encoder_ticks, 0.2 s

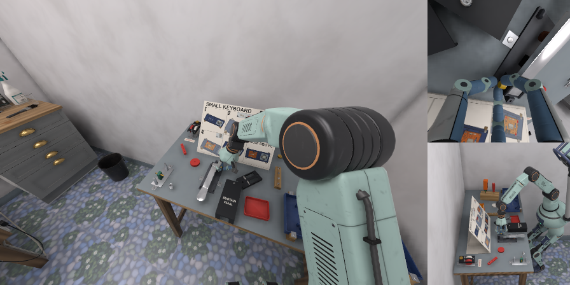R joints -11 28 92 16 43 -71, 523 166 39, 9 25 -96, 31 91 26, 10, tips 0 -12 143, 12 5 144, -13 6 144. Torso joints 211. Base. Camera 60 210 617, 75 0 -66, 0 -100 0
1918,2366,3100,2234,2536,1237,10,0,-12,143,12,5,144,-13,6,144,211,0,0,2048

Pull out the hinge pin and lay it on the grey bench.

1929,2359,3114,2240,2533,1221,0,0,-12,144,7,4,141,-8,4,142,211,0,0,2048
